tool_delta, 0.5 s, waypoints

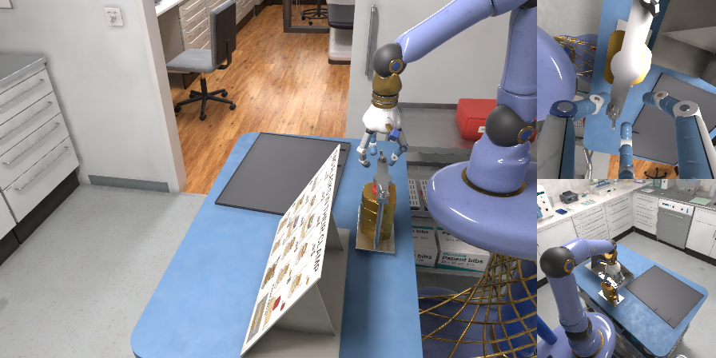R 252 581 911, 0 100 1, -90 0 44, 52, tips 0 -34 147, 29 17 147, -30 17 147. Base. Camera 779, -2 57 82, 100 4 0

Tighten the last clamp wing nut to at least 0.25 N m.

R474471501501501491485t500513500i490494500m501500500 B500500500
